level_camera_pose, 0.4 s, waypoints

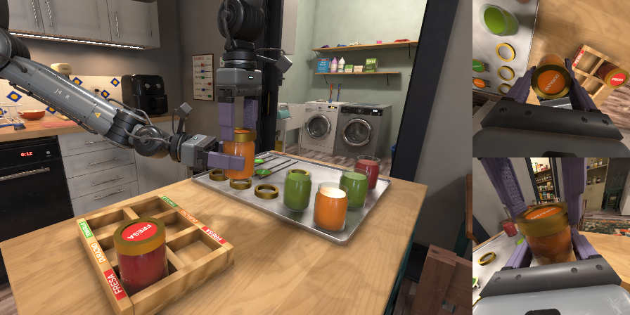R 14 157 505, 98 10 -19, -19 0 -98, 73. L 7 100 507, 0 100 0, -57 0 -82, 72. Base. Camera 330, 0 30 95, 100 -1 0
R504539376598510481481500402073 L502525377500600500443500418072 B500500500

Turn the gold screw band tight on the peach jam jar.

R504539377598510482482500402060 L502525377500600500402500482060
